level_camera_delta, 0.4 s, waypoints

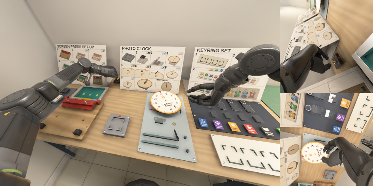R 227 303 311, -70 53 48, 44 85 -30, 17, tips 15 30 124, 24 63 125, 6 62 125, -10 40 66, -21 39 59. L -207 386 610, 13 71 69, -98 1 17, 6, tips 15 -32 124, 15 -62 125, 6 -43 75, -10 -40 66, -22 -39 60. Base. Head 10 32. Camera 1253, -2 68 74, 100 3 0

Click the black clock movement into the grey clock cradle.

R500500500500500500499t500500500i500499500m500500500r500500500l500500500 L501513508500500500501t500500500i500499500m500500500l500500500 B500500500 E500500
